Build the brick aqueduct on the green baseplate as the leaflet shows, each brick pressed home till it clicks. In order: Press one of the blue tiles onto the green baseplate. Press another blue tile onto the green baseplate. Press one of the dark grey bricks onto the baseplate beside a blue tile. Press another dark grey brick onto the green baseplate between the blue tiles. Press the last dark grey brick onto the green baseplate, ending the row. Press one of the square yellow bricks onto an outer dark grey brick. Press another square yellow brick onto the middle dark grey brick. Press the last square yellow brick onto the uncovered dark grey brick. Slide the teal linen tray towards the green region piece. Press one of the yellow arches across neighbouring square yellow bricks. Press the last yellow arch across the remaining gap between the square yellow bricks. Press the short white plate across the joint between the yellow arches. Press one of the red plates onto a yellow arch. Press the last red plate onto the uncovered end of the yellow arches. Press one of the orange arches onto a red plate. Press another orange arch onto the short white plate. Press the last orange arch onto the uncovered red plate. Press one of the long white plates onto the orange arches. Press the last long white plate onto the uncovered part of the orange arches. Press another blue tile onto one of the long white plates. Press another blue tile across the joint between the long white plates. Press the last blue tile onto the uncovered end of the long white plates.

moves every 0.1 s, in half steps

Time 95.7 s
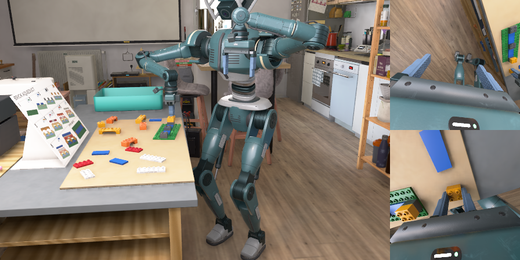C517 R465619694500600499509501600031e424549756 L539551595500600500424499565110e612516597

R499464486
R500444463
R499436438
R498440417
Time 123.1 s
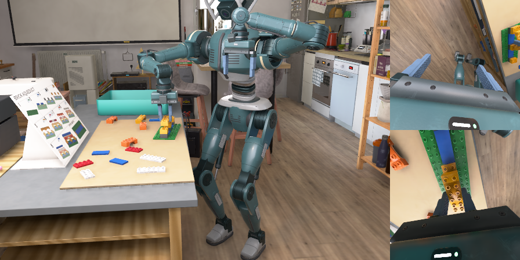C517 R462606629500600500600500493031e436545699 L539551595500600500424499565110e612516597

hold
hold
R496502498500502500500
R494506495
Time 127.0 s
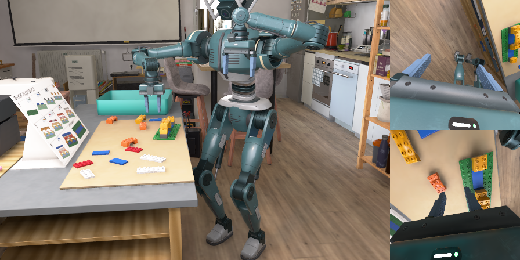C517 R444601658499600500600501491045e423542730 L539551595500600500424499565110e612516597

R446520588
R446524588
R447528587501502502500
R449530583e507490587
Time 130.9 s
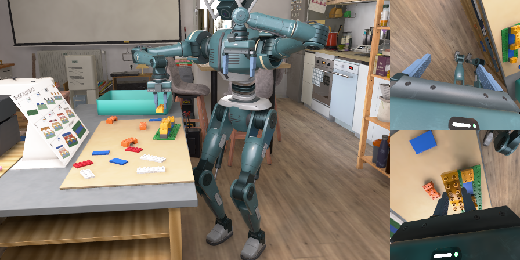C517 R456599660499600501600501491031e424541727 L539551595500600500424500565110e612516597

R548506454
R532514469
R517516482
R508510494
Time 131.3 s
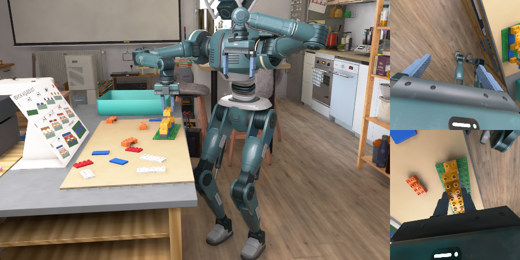C517 R463601652499600501600501492031e427543717 L539551595500600500424500565110e612516597

hold
hold
hold
R500508503
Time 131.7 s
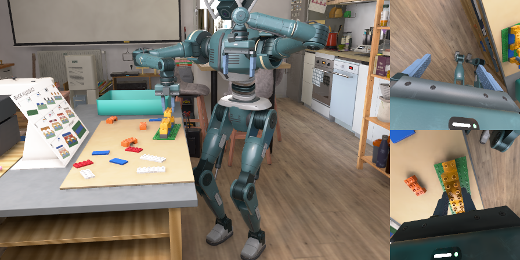C517 R463601652499600500600501492031e427543717 L539551595500600500424499565110e612516597

R498516504
R500522503
R500522500
R502520499
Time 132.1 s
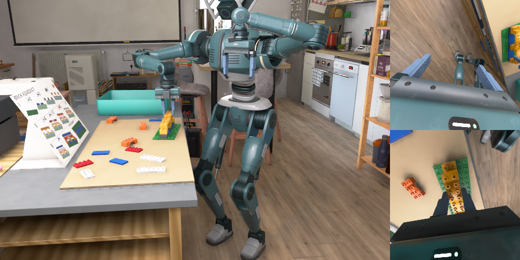C517 R463606653499600500600501492031e427545717 L539551595500600500424499565110e612516597

R502518499
R499512498
R498506497
R496504498
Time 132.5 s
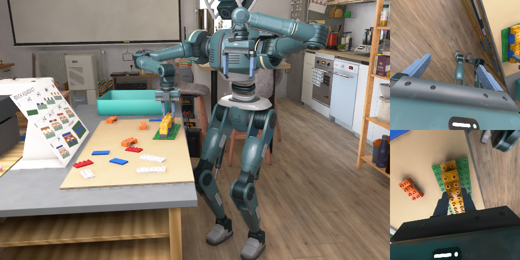C517 R463607652499600501600501492031e427546717 L539551595500600500424499565110e612516597

R494504499
R497506500
R499510498
R500520500
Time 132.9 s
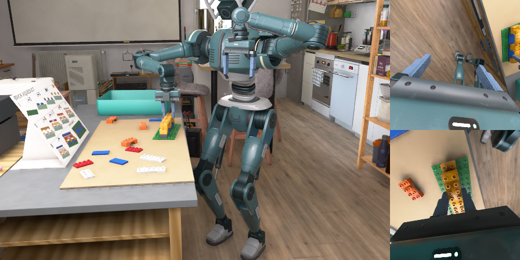C517 R463608652499600500600501492031e427547717 L539551595500600500424499565110e612516597

R499528498
R499526498
R499524498
R497516500
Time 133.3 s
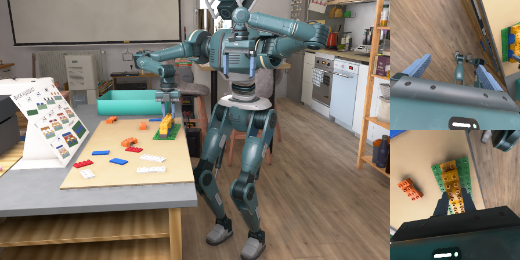C517 R463608652499600500600501492031e427547717 L539551595500600500424500565110e612516597

R497506500
R497504500
hold
hold
hold
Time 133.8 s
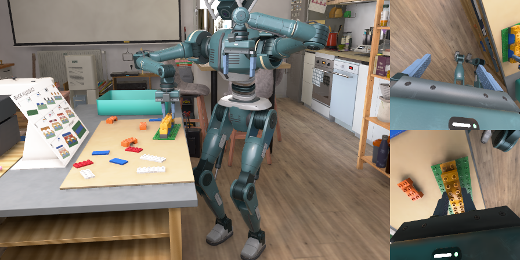C517 R463608652499600500600501492031e427547717 L539551595500600500424499565110e612516597

R499504498500500500510
hold
hold
hold
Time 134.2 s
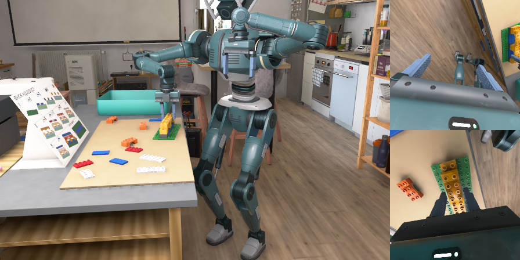C517 R463609652499600500600501492041e427547717 L539551595500600500424499565110e612516597

R501496502500500500503
R500484500
R500466500
R500446500
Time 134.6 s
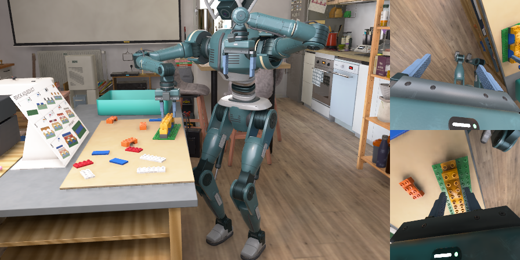C517 R463605652499600500600501492044e427546717 L539551595500600500424499565110e612516597

R498434501
R498440501
R500454500
R500476500
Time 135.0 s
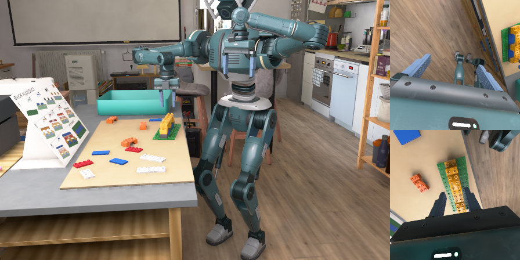C517 R463593652499600500600501492044e426540717 L539551595500600500424499565110e612516597

hold
hold
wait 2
B501502500
B503504500
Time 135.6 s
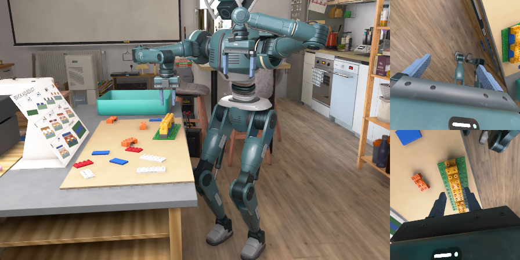C517 R463592652499600500600501492044e426540717 L539551594500600500424500565110e612516597

B505506499
B506508499
B507511498
B509513498
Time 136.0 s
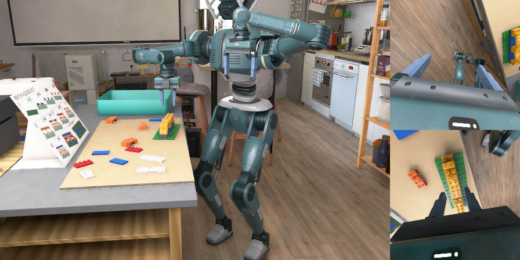C517 R464592648499600500600501491044e427540713 L540551590500600500424500565110e612516593

B511514498
B512516498
B513518497
B515521497
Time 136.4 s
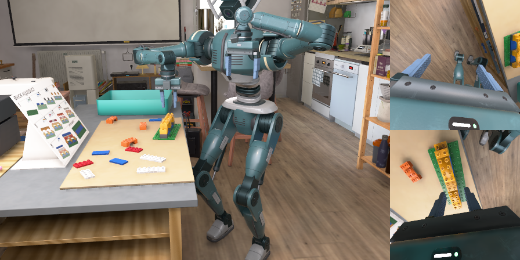C517 R466592640499600500600501490044e429540706 L541551582500600500424500565110e613516584

B517523497
B518524497
B518525496
B519527496
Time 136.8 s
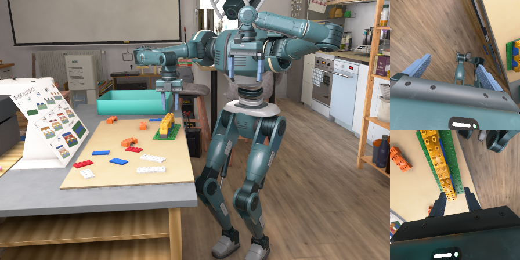C517 R468592628499600500599501489044e432540695 L542551569500600500425500566110e615516572

B521529496
B523531496
B524532496
B524533495
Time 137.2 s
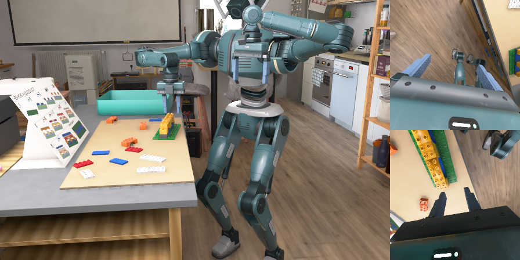C517 R471592613499600500599501488044e436540681 L544551553500600500426500567110e617516555

B525534495
B526536495
B527537495
B528538495
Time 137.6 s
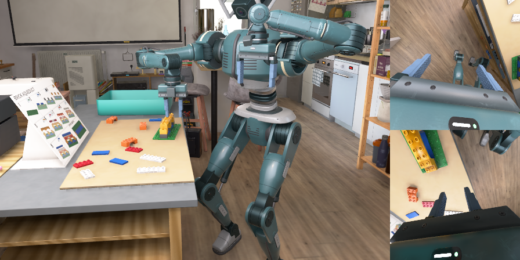C517 R474592596499600500599501487044e439540665 L546552535500600500427499568110e619516536

B528538495
B529539494
B529540494
B530541494
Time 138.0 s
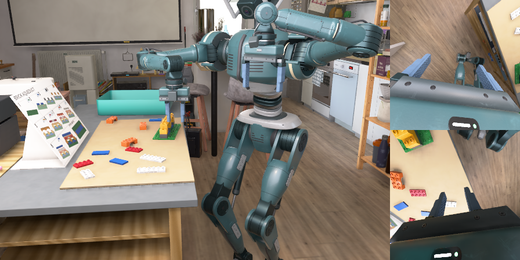C517 R477592578499600500599501485044e443540647 L548551515500600500428500569110e621516515

B530541494
B531542494
B531542494
B531542494
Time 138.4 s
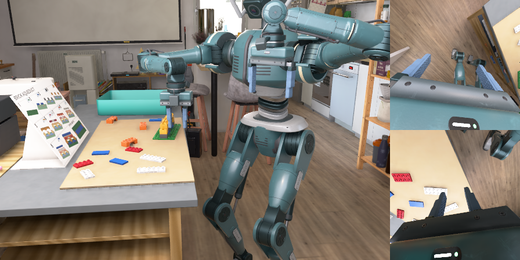C517 R479592558499600500599501483044e447540628 L550552494500600500429499571110e622516493

B530542494
B530542494
B531542494
B531541495
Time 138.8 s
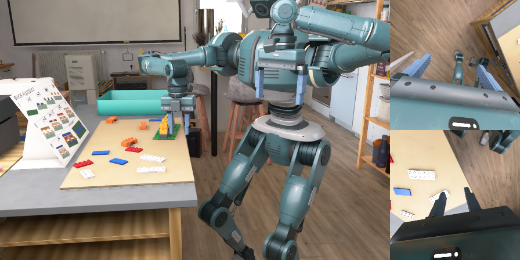C517 R482592538499600500598501482044e451540608 L551551473500600500431499572110e624516471

B530541495
B529540494
B529540494
B529539494
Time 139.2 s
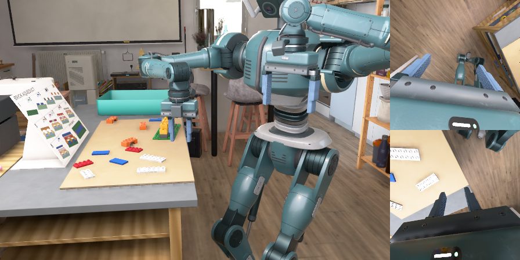C517 R484592516499600500598501480044e455540585 L552551450500600500432499573110e625516444

B528538495
B528538495
B527537495
B526535495
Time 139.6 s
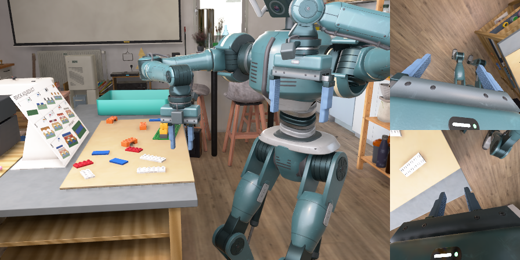C517 R485592500499600500598501479044e457540571 L553552433500600501433499574110e625516429

R500500500 B525534495
B524533495
B523532495
B522530496
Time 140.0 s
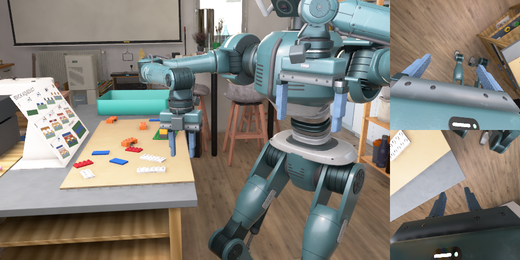C517 R486592485499600500597501477044e459540556 L553552417500600500434499575110e625516411

B521529496
B520527496
B518525497
B517524497
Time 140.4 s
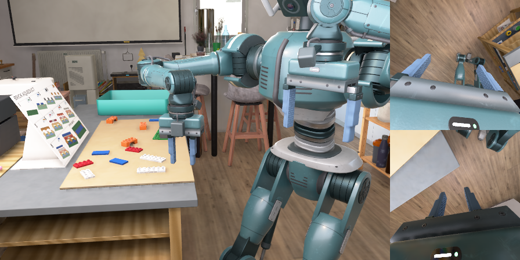C517 R487592472499600500597501476044e461540543 L553552403500600501435499576110e625516396

B516522497
B515520497
B513518498
B511516498
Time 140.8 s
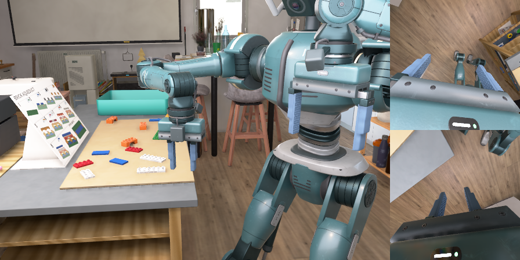C517 R488592463499600500597501475044e462540533 L553552394500600501435499576110e625516385

B510514498
B509512498
B508510498
B506508499
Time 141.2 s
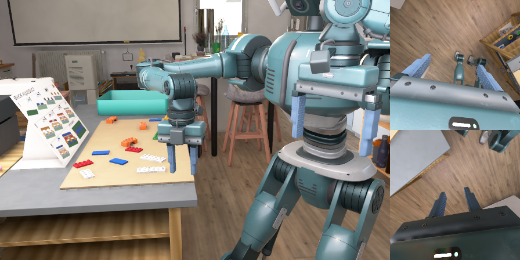C517 R488592457499600500597501475044e462540528 L552552388500600501436499577110e625516378

B504505499
B502503500
hold
hold
hold
